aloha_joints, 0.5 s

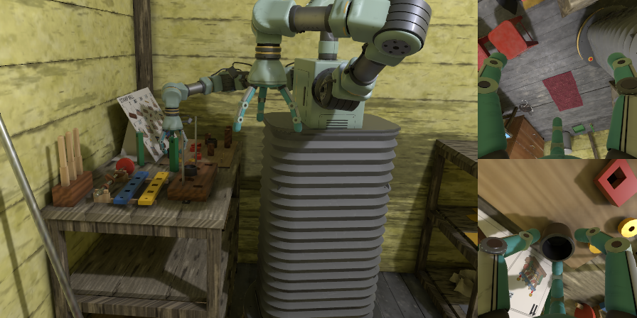R joints 83 46 -93 79 -123 97 87, 563 -330 805, 0 0 -100, -12 99 0, 56, tips 0 -36 146, 31 18 146, -31 18 147. L joints 6 116 13 127 -93 109 -87, 289 391 1069, 0 0 -100, 0 -100 0, 142, tips 0 82 147, 71 -41 147, -71 -41 147. Torso joints 301. Base. Camera 441 1311 1253, -10 -95 -29, -100 9 3
[0.112, 2.016, 0.234, 2.213, -1.622, 1.904, -1.513, 1.00, 0.000, 0.082, 0.147, 0.071, -0.041, 0.147, -0.071, -0.041, 0.147, 1.442, 0.796, -1.621, 1.373, -2.149, 1.696, 1.517, 0.40, 0.000, -0.036, 0.146, 0.031, 0.018, 0.146, -0.031, 0.018, 0.147, 0.301, 0.000, 0.000, 0.000]

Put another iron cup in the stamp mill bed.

[0.112, 2.016, 0.234, 2.213, -1.622, 1.904, -1.513, 1.00, 0.000, 0.082, 0.147, 0.071, -0.041, 0.147, -0.071, -0.041, 0.147, 1.436, 0.796, -1.620, 1.374, -2.151, 1.690, 1.520, 0.21, 0.000, -0.025, 0.144, 0.019, 0.011, 0.144, -0.018, 0.011, 0.144, 0.301, 0.000, 0.000, 0.000]
